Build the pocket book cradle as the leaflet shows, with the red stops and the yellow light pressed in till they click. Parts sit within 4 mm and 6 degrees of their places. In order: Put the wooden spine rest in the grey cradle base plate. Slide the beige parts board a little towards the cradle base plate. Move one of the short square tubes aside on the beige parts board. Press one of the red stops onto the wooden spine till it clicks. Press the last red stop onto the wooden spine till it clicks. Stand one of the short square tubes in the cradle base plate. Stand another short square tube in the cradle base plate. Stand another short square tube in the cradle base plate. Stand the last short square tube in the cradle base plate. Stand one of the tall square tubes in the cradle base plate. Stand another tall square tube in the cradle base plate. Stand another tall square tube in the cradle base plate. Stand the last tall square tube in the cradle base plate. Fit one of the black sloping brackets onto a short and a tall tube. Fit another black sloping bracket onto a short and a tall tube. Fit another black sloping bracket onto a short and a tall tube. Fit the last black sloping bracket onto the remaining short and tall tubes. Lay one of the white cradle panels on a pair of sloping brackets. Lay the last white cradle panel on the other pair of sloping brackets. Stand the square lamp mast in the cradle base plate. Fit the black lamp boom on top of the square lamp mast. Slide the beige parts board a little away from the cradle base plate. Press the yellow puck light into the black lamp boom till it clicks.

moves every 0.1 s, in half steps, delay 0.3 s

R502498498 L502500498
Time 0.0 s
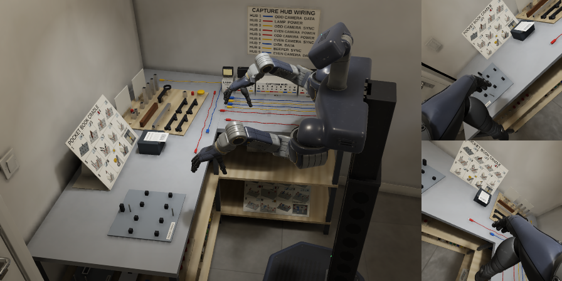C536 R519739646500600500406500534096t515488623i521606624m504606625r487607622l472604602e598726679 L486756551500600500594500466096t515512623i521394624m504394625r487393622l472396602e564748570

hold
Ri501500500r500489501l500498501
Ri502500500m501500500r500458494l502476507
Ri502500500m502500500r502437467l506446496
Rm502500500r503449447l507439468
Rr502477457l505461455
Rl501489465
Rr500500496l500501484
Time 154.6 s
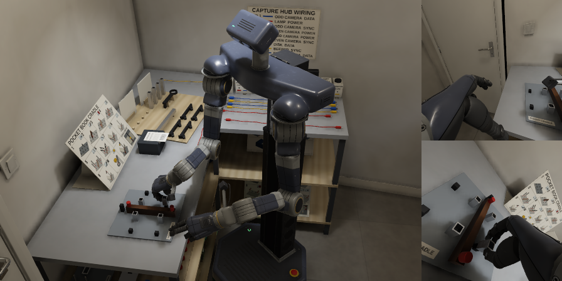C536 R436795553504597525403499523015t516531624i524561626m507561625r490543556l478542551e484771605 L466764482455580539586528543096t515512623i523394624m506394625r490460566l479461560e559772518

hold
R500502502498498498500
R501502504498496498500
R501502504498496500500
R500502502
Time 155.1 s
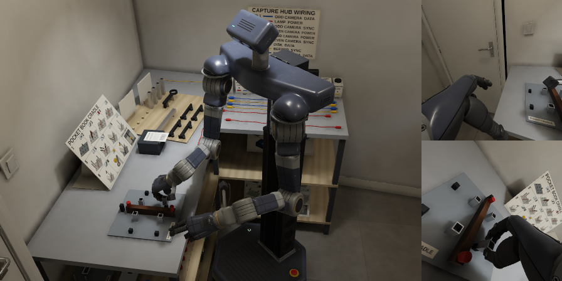C536 R435795553504597525402499522015t516531624i524561626m507561625r490543556l478542551e484771605 L466764482455580539586528543096t515512623i523394624m506394625r490460566l479461560e559772518

R500504502498498500500
R500506502
R500508502
R500510502
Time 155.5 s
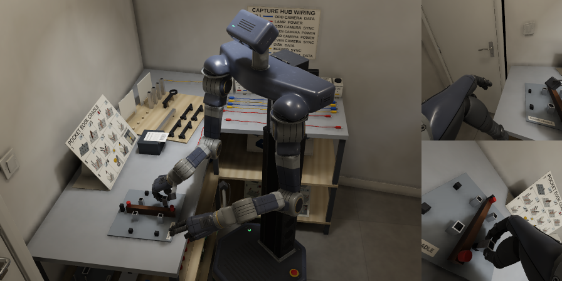C536 R435796554504597524402499520015t516531624i524561626m507561625r490543556l478542551e485771606 L466764482455580539586528543096t515512623i523394624m506394625r490460566l479461560e559772518

R501510504
R501508504
R500508502
R500508502
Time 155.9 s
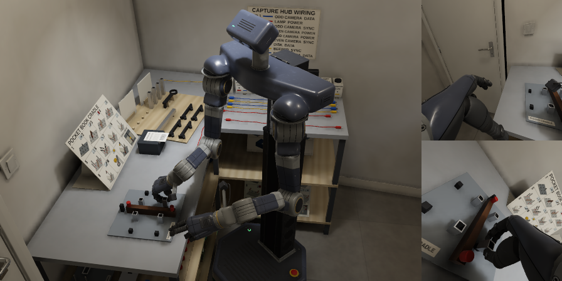C536 R435798554504597523402500519015t516531624i524561626m507561625r490543556l478542551e485772607 L466764482455580539586528543096t515512623i523394624m506394625r490460566l479461560e559772518

R500510502
R500510502
R500508502
R500508502
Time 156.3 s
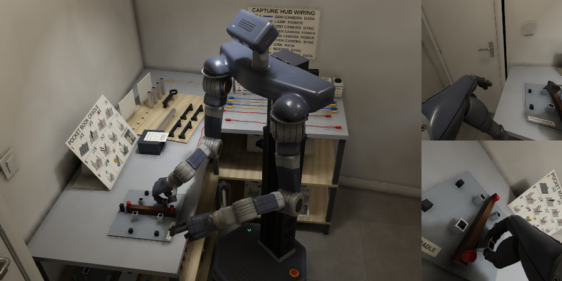C536 R435800554504597523402500519015t516531624i524561626m507561625r490543556l478542551e486772608 L466764482455580539586528543096t515512623i523394624m506394625r490460566l479461560e559772518

R500508502
hold
hold
R500500502
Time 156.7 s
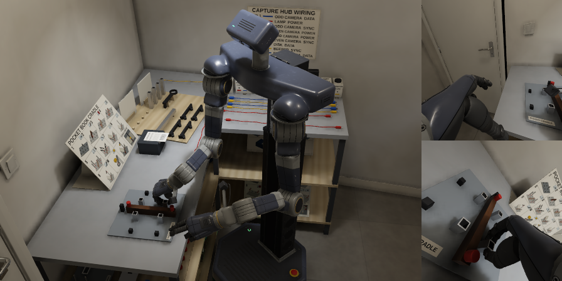C536 R435802554504597523402500519015t516531624i524561626m507561625r490543556l478542551e486772608 L466764482455580539586528543096t515512623i523394624m506394625r490460566l479461560e559772518

hold
Rt501516495m499494498
R500500502
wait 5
Rt501508498i499496499m500497499
Rt499500500i500499500m500499500
Rt500498500i500502500m500502500
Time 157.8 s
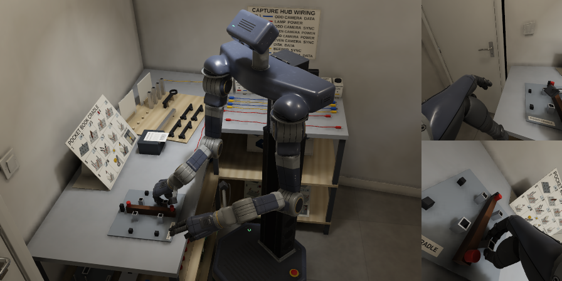C536 R435802554504597523402499519015t515531624i524560626m506561625r490543556l478542551e486772608 L466764482455580539586528543096t515512623i523394624m506394625r490460566l479461560e559772518

Rt500498500i500503500m500503500
Rt500497500i500504500m500504500
Rt500495500i500508500m500506500r500499502l500499501
Rt500495500m500505500r500500504l501497503
Rt500498500r500499503l500499504
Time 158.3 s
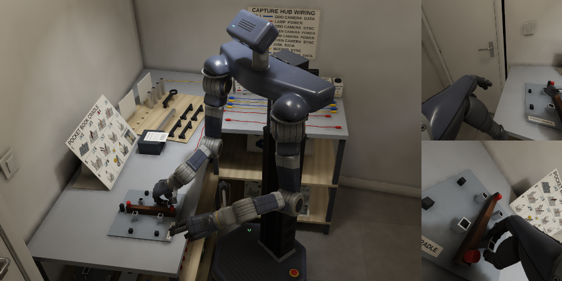C536 R435802554504597523402500519020t515528624i524562626m506563625r490543556l478542551e486772608 L466764482455580539586528543096t515512623i523394624m506394625r490460566l479461560e559772518

Rr500498506l500499503
Rm500501500l500500506
R500486502r500500503
R500462502r500500502
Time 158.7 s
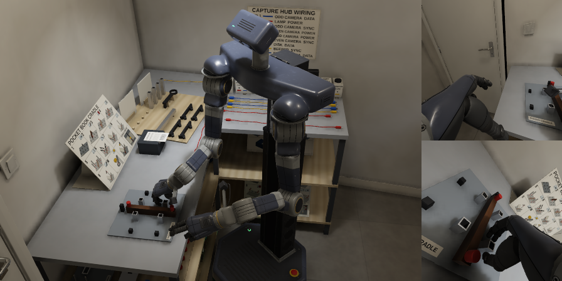C536 R435802554504597523402500519031t515524624i524570626m506569625r490542559l478540553e486772608 L466764482455580539586528543096t515512623i523394624m506394625r490460566l479461560e559772518

R496444513t500496500i499503499m500504500r500500502l501500501
R490440534
R481446561
R474458585i500501500r500500501
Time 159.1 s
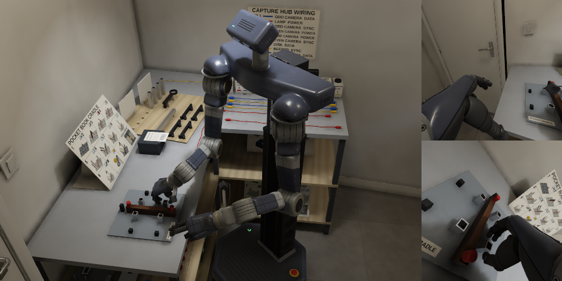C536 R435799554504597523402500519031t515524624i524570626m506570625r490541564l478539559e486772607 L466764482455580539586528543096t515512623i523394624m506394625r490460566l479461560e559772518

R468468598502502500500
R467472602
R469472602500502500500
R468470600500502500500
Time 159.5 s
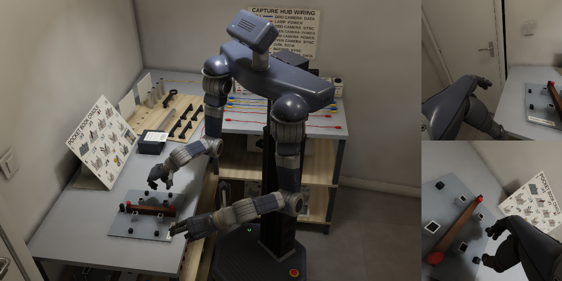C536 R432788563504597523402500519038t515520624i523573625m506574625r490540565l479539559e487773611 L466764482455580539586528543096t515512623i523394624m506394625r490460566l479461560e559772518

R468470600502502500500
R468470600
R468470600500502502500
R468470600500502502500
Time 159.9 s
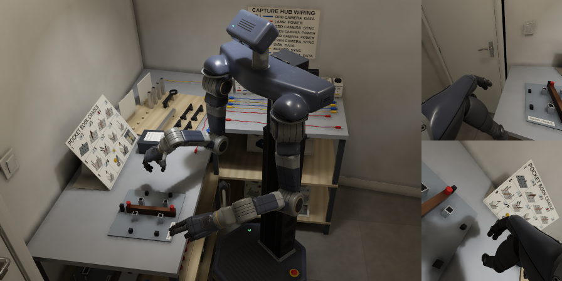C536 R425781587505597523402500520038t515520624i523573625m506574625r490540566l479539559e492774618 L466764482455580539586528543096t515512623i523394624m506394625r490460566l479461560e559772518

R468472600502502500500
R468472600502502500500
R469472602
R471474601500502502500
